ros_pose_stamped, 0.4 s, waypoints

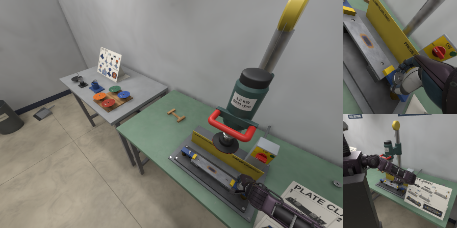R 343 -354 80, 0 0 -100, 90 -43 0, 35, tips 12 15 105, 20 63 106, 5 63 105, -8 33 56, -18 32 50. Base. Camera 132 -10 788, 72 -6 -69, -8 -100 0
pose: {position: {x: 0.3427, y: -0.3541, z: 0.0801}, orientation: {x: 0.846, y: 0.534, z: 0.000, w: 0.003}}
gripper: {position: 0.0354}
thumb: {thumb_x: 0.0125, thumb_y: 0.0151, thumb_z: 0.1047}
index: {index_x: 0.0199, index_y: 0.0628, index_z: 0.1055}
middle: {middle_x: 0.0049, middle_y: 0.0634, middle_z: 0.1054}
ring: {ring_x: -0.0079, ring_y: 0.0334, ring_z: 0.0558}
little: {little_x: -0.0175, little_y: 0.0323, little_z: 0.0500}
base: {forward: 0.0000, left: 0.0000, turn_left: 0.000}

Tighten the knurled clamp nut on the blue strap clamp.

pose: {position: {x: 0.3426, y: -0.3534, z: 0.0799}, orientation: {x: 0.845, y: 0.534, z: 0.000, w: 0.002}}
gripper: {position: 0.0151}
thumb: {thumb_x: 0.0124, thumb_y: 0.0230, thumb_z: 0.1050}
index: {index_x: 0.0199, index_y: 0.0541, index_z: 0.1055}
middle: {middle_x: 0.0059, middle_y: 0.0634, middle_z: 0.1054}
ring: {ring_x: -0.0080, ring_y: 0.0333, ring_z: 0.0558}
little: {little_x: -0.0173, little_y: 0.0323, little_z: 0.0501}
base: {forward: 0.0000, left: 0.0001, turn_left: 0.000}
